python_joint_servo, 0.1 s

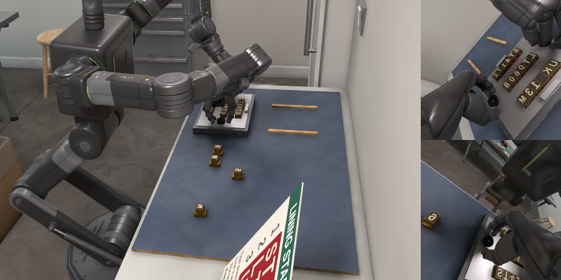R joints 102 21 -95 79 129 -106 -116, 426 -88 936, 0 1 -100, -100 5 0, 32, tips 15 23 124, 24 70 126, 6 71 125, -10 40 66, -21 39 60. L joints 136 35 -131 129 65 -48 85, 428 99 937, -1 0 -100, -95 32 1, 32, tips 15 -23 124, 24 -71 125, 6 -71 126, -10 -40 66, -21 -39 60. Torso joints 233. Base. Camera 632 -1305 1670, -16 82 -55, 99 17 -5
right.servo_j([1.772, 0.372, -1.658, 1.374, 2.251, -1.848, -2.029])
right.gripper.move(0.032)
right.move_thumb(0.015, 0.023, 0.124)
right.move_index(0.024, 0.070, 0.126)
right.move_middle(0.006, 0.071, 0.125)
right.move_ring(-0.010, 0.040, 0.066)
right.move_little(-0.021, 0.039, 0.060)
left.servo_j([2.379, 0.620, -2.282, 2.258, 1.143, -0.831, 1.481])
left.gripper.move(0.032)
left.move_thumb(0.015, -0.023, 0.124)
left.move_index(0.024, -0.071, 0.125)
left.move_middle(0.006, -0.071, 0.126)
left.move_ring(-0.010, -0.040, 0.066)
left.move_little(-0.021, -0.039, 0.060)
torso.move(0.233)
base.move(0.000, 0.000, 0.000)

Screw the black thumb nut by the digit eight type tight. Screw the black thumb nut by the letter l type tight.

right.servo_j([1.877, 0.260, -1.811, 1.376, 2.215, -1.933, -2.427])
right.gripper.move(0.030)
right.move_thumb(0.015, 0.025, 0.124)
right.move_index(0.024, 0.067, 0.126)
right.move_middle(0.006, 0.069, 0.125)
left.servo_j([2.345, 0.472, -2.200, 2.247, 1.205, -1.158, 1.955])
left.gripper.move(0.029)
left.move_thumb(0.015, -0.025, 0.125)
left.move_index(0.024, -0.068, 0.125)
left.move_middle(0.006, -0.067, 0.126)
